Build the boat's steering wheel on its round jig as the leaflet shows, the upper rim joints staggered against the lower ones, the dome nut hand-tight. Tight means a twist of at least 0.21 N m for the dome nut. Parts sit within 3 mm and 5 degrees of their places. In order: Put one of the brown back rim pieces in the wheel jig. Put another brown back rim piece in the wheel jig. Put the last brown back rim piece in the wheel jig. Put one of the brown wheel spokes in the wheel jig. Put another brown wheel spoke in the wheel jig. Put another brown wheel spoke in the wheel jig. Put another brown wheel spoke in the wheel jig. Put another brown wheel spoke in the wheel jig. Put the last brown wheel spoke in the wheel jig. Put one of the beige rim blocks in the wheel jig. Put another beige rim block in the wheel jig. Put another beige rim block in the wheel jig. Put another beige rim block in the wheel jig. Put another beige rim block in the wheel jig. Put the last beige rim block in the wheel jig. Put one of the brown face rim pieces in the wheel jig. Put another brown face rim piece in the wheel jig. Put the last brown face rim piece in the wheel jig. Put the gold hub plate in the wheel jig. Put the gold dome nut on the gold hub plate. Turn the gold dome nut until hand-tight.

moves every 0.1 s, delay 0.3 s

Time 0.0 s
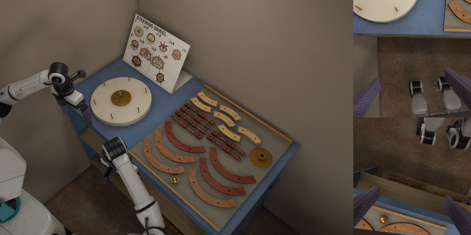C552 R450774376500600500416500554128e484740318 L394760445500600500584500446128e327726435

hold
R500497500 L500497500
R500490500e500491500 L500490500e500491500
R500482500e500482500 L500482500e500482500
R500477500e500478500 L500477500e500477499
R500476500e499478501 L500476500e501478499
R500478500e500479501 L500478500e501479499
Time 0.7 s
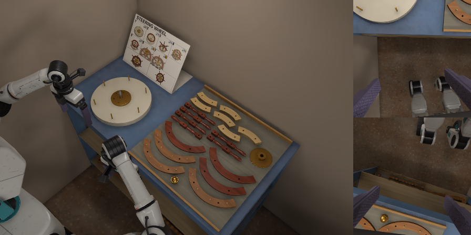C552 R450769376500600500416500554128e484736318 L394756445500600500584500446128e327722435

R500480500e500480500 L500480500e500480500
R500484500e501482499 L500484500e499482502
R500492500e501488498 L500492500e498488503
hold
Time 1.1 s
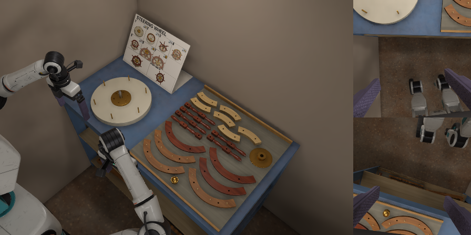C552 R450759376500600500416500554128e483727318 L394746445500600500584500446128e328712435

hold
hold
hold
hold
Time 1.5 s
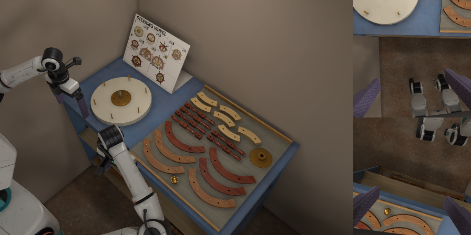C552 R450757376500600500416500554128e484724318 L394744445500600500584500446128e327709435

L501496499500500499500
L503485495501502497500
L506470488503504493500e495481491
L509456480504505490500e490471485
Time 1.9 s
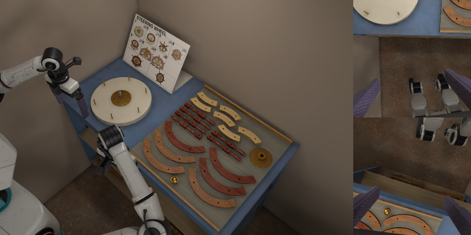C552 R450757376500600500416500554128e484724318 L394743445501600500584499446128e327709435

L509446474504506487500e488466481
L508441468505508486500e486465477
L506442465505508487500e485467475
L504449465505508488500e486472476
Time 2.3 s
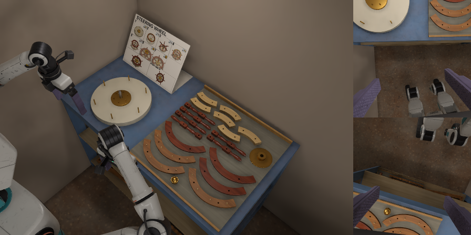C552 R450757376500600500416500554128e484723318 L398725437515599504579491440128e324698429

L502460470504506490500e487479480
L500474480502504494500e491487487
L500488491500502497500e496494494
hold
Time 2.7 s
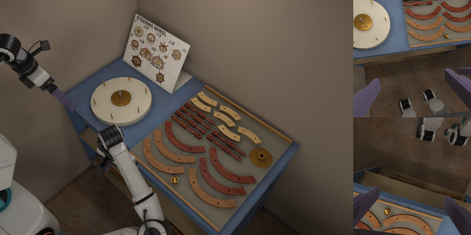C552 R450757376500600500416500554128e484724318 L399703422533594509569483430128e317686419

L500501501500500500500
hold
L500500500
R500500501500501500500
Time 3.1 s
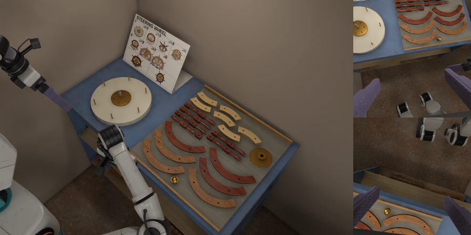C552 R450757376500600500416500554128e484724318 L399700420536593509568481429128e316684417

R500502507500505501500
R501505516500511503500
R502510525499519504500
R504515534498526505500
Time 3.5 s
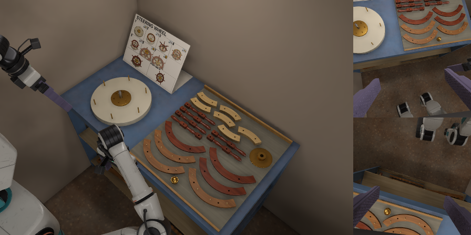C552 R450757377499600500418499557128e484724318 L399700420536593509568481429128e316684417

R507521542498532505500
R510527547498537504500
R513533549497541503500
R517538549497543501500e489507529
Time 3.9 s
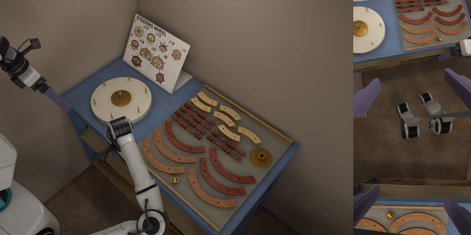C552 R452764391492600499444496583128e482726327 L399700420536593509568481429128e316684417

R521542546497544498500
R525542541497543496500
R526541534498539495500
R525538528499535494500
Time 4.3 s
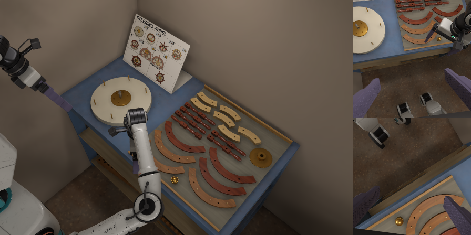C552 R459780412489599499505502600128e477729340 L399700420536593509568481429128e316684417

R522532522500530494500
R519524516501523494500
R514516510501515496500
R508508505501508498500
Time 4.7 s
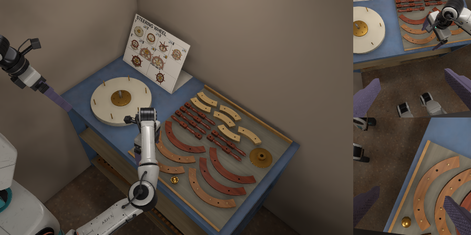C552 R470796425496600499556503583128e471735350 L399700420536593509568481429128e316684417

hold
R500501500500501499500
R500500500500500499500
hold
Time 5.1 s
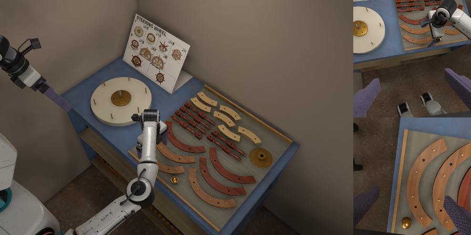C552 R473801427499600500568501574128e470737352 L399700420536593509568481429128e316684417

R500500501500500500460
R501504501500500500460
R501510501501499500460
R500516500
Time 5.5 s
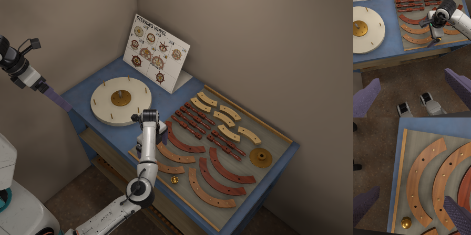C552 R474801427500600500568500573128e470737353 L399700420536593509568481429128e316684417

R500518500
R500515500500500500460
R500509500500500500460
R500504500500500500473
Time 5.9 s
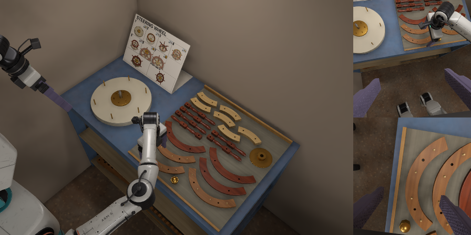C552 R474807428500600501567499574090e470740352 L399700420536593509568481429128e316684417

R500501500
hold
hold
R499504501
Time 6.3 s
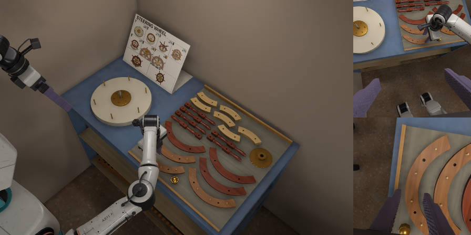C552 R474809428500600500567500574044e470741352 L399700420536593509568481429128e316684417

R498510502
R499519502
R500526501
R500529500e499510501
R500527500
R500520500
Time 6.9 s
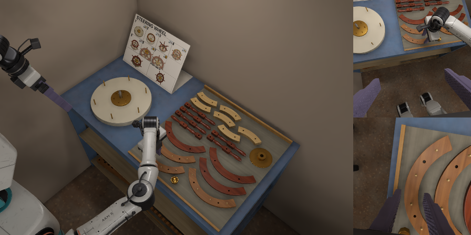C552 R473815428500600500567500574044e469745353 L399700420536593509568481429128e316684417

R500514500
R501506500
hold
R500500500
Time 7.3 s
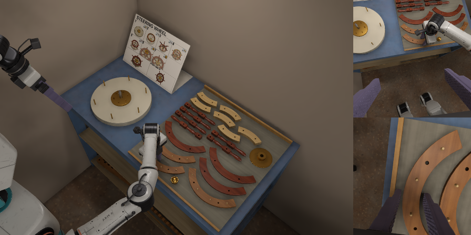C552 R473826428500600500567500574044e469748354 L399700420536593509568481429128e316684417

R500500500500500500460
R500500500500500500460
R500500500500500500460
hold
R500500500500500500490
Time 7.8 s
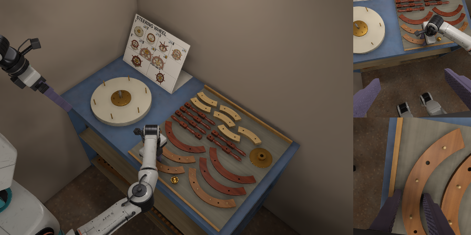C552 R473826428500600500567500574044e469748354 L399700420536593509568481429128e316684417

R500500500500500500490
R500500500500500500490
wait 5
R500494500
R499487499
R496475497500498500500
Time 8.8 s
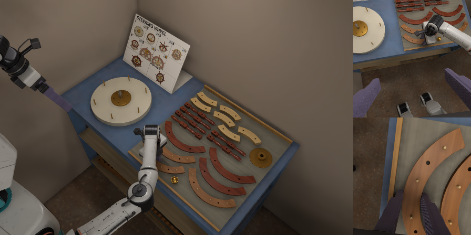C552 R473827428500600500567499574036e469748354 L399700420536593509568481429128e316684417

R492464493500495500500
R484458487500491500500
R474459480499487501500
R464467471499481501500
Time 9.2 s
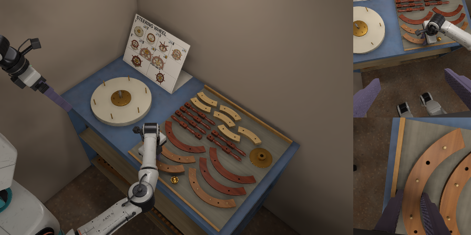C552 R472819427500600501566499575036e471743351 L399700420536593509568481429128e316684417

R457476464499477500500
R454487461499475500500
R454495462498475501500
R460500467498478501500
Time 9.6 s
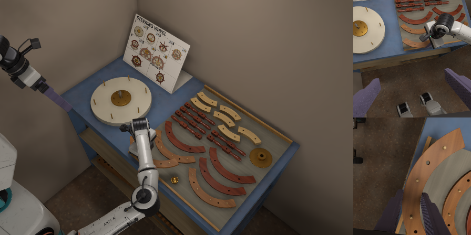C552 R459803417501600501546498589036e477736342 L399700420536593509568481429128e316684417

R469501473499483501500
R479501482499488501500
R487501489499493501500e500497499
R493500495
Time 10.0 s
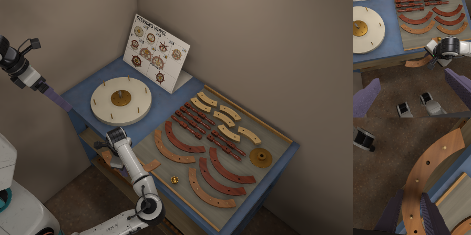C552 R441800402501600501513499599036e480735337 L399700420536593509568481429128e316684417

R498500499500499500500
R500500500
hold
B500500501
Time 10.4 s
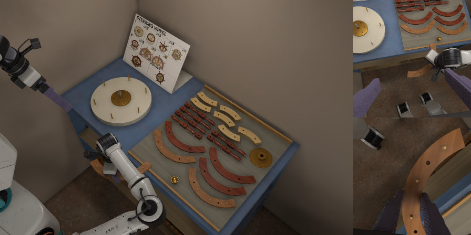C552 R437801398500600500504500600036e480734336 L399700420536593509568481429128e317684417

B500500511
B500500528
R499500501 L498500501 B500500545
B500500554
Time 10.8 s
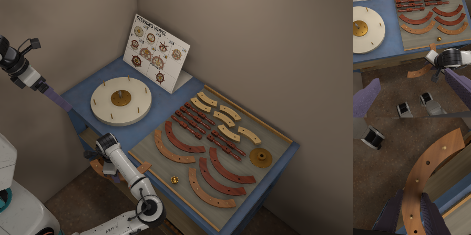C552 R436801399500600500503500600036e480734338 L398700420535593510569481430128e315684417

B500500554
B500500545
B500500529
B501500511
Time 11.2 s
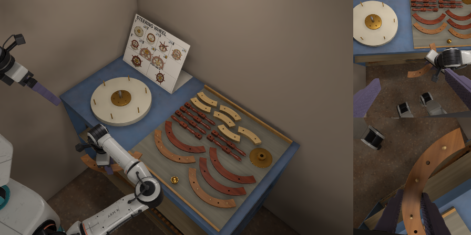C552 R424801411500600500488500599036e476734357 L383700426534593515578481441128e302684410

L502500499 B508500501
B519500498
R501500501 B531500499
B541500500
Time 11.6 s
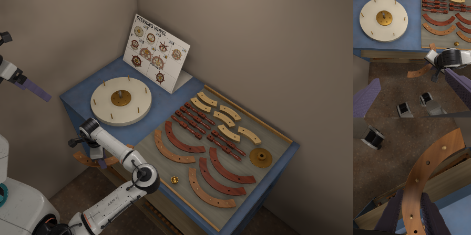C552 R419800415501600501483499598036e475734364 L378700428533593517581481445128e298684409

B550500500
B557500500
B562500500
R500501501 B564500500
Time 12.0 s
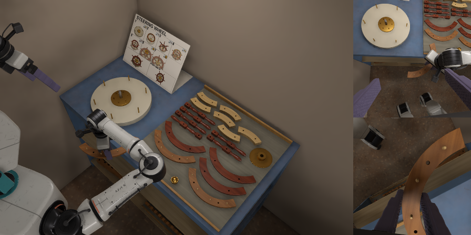C552 R426800431500600501483499599036e481734380 L384700444533593517581481445128e304684425

B564500500
L500500500 B562500500
B559500500
B553500500
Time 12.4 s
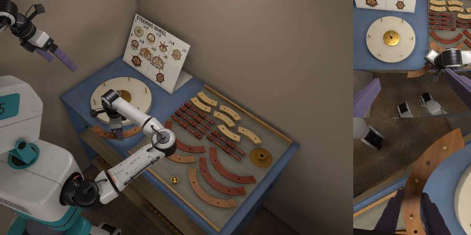C552 R435801457500600500483500599036e490734406 L394700471533593517581481445128e314684451

B545500500
B535500500
B524500500
B512500500
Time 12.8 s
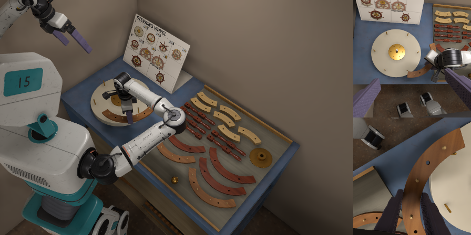C552 R444801480500600500483500599036e499734428 L403700494533593516581481445128e322684473

B503500505
B499500519
B500500535
R499500501 L498500501 B501500543
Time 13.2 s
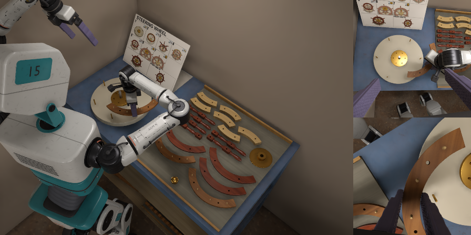C552 R446801486500600500482500598036e501734435 L404700500533593516582481445128e324684479

B501500538
B500500522
hold
L502500500
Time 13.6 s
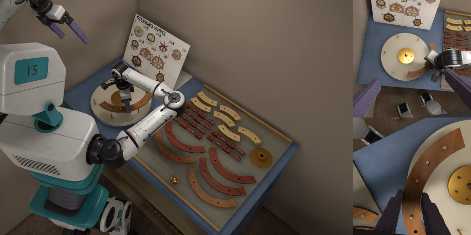C552 R435801493501600500471500596036e496734449 L392700502531593520587481455128e315684472

R501500500
hold
hold
L500500499
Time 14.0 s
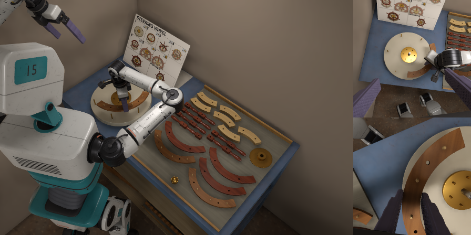C552 R434801493500600500470500596036e495734450 L391700502530593521588481456128e314684472

hold
hold
R499500500
R497503499
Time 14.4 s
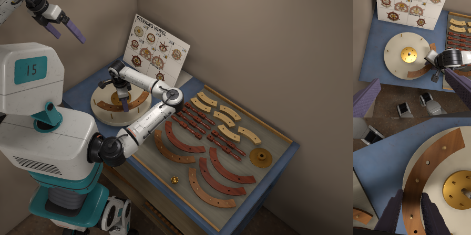C552 R434801493500600500470500596036e495734450 L391700502530593521588481456128e314684472

R495507498
R496512498500499500500
R498516499
R499514499
R500509500
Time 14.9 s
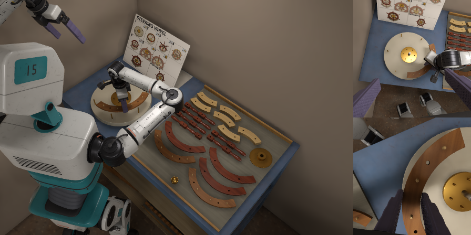C552 R433803493500600500470500595036e495736451 L391700502530593521588481456128e314684472

R500504500
R500501500
hold
hold
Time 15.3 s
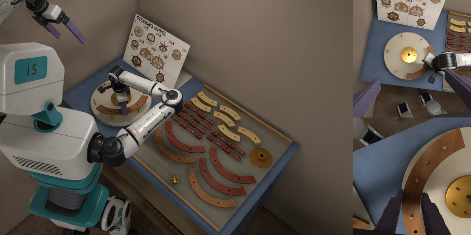C552 R432808493500600500470500595036e495738451 L391700502530593521588481456128e314684472

R500501500
R500503500
R500505500
R500506500
R500506500
R500505500
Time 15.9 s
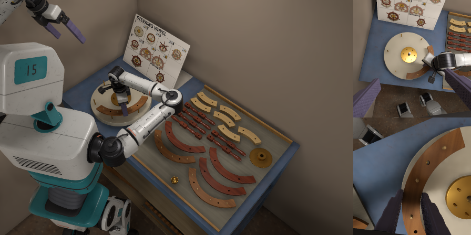C552 R432809493500600500470500595036e495739451 L391700502530593521588481456128e314684472

R500505500
R500506500
R500506500
R500505500
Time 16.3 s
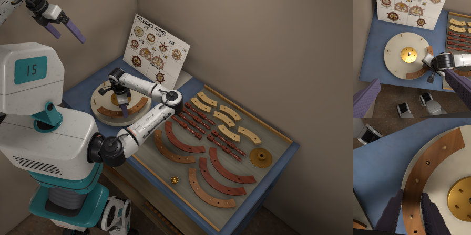C552 R432812493500600500470500595036e495740451 L391700502530593521588481456128e314684472

R500505500
R500505500
R500506499
R500506499
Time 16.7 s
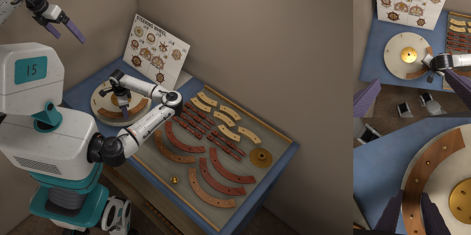C552 R432814493500600500470500595036e495741451 L391700502530593521588481456128e314684472

R500505499
R501505499
R501506500
R500506500
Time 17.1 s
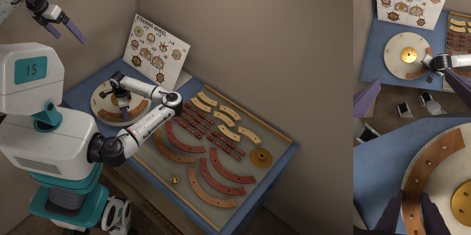C552 R432817492500600501470500595036e495742451 L391700502530593521588481456128e314684472

R500505500
R500505500
R500504500
hold
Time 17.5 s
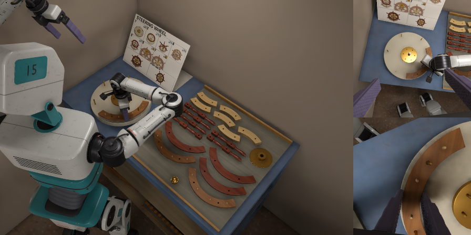C552 R432819492500600500470500595036e495744451 L391700502530593521588481456128e314684472

hold
R500500500500500500514
R500500500500500500510
hold
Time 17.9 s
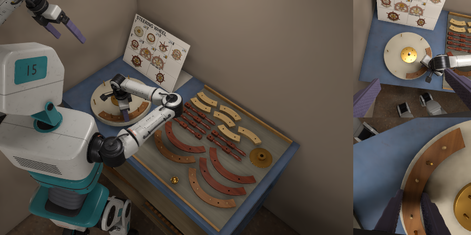C552 R432821492500600500470500595036e495744451 L391700502530593521588481456128e314684472

hold
hold
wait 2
R500496500
R500490500
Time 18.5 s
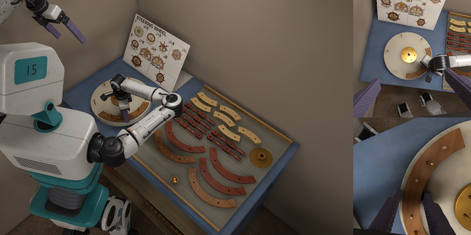C552 R433821492500600500470500595046e495744451 L391700502530593521588481456128e314684472

R500479500
R502470499499501500500
R508466495499503501500
R514467490499506502500
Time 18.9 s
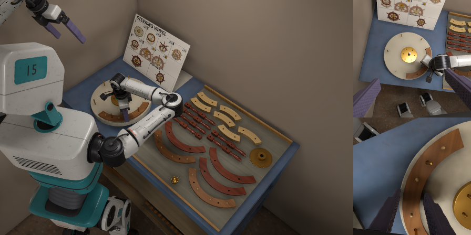C552 R432818492500600500470500595046e495742451 L391700502530593521588481456128e314684472

R522475483499510504500e522488473
R530485477499514505500
R537493470499517506500
R542498464499520507500
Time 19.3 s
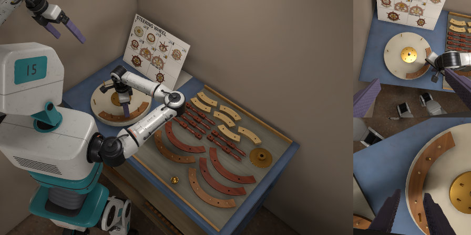C552 R437803489498600500476500597046e501736443 L391700502531593521588481456128e314684472

R544500460499522508500
R544501459500523509500
R542503458501524509500
R542505457501525508500
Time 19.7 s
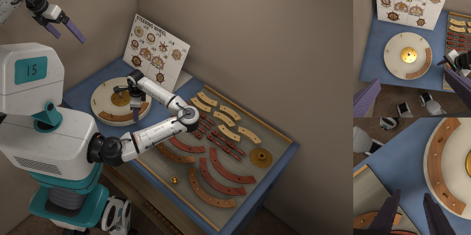C552 R454800475488599501504499600046e515739416 L391700502531593520588481456128e314684472

R539511459502525508500
R536517462503524508500
R531521468503520506500e473506433
R524521475503516504500e475505451
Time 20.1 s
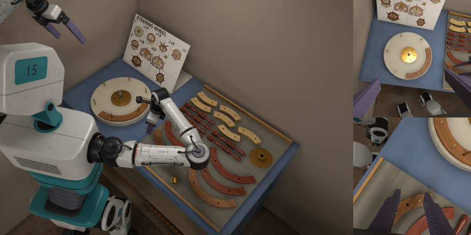C552 R472802457476596511540500592046e516744376 L391700502531593520588481456128e314684472

R517516483502512503500e481502469
R511510489501507502500e488501483
R505505495500503500500
hold
